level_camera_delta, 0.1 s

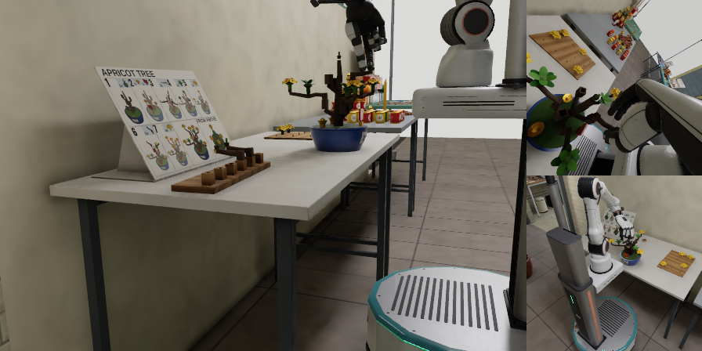R 322 -67 1463, 18 98 -8, 38 1 93, 35, tips 21 38 176, 33 94 178, 9 94 178, -14 57 94, -30 56 84. Base. Camera 945, 0 19 98, 100 2 0

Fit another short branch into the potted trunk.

R498480496500493500502t500499500i500501500m500501500r500500500l500499501
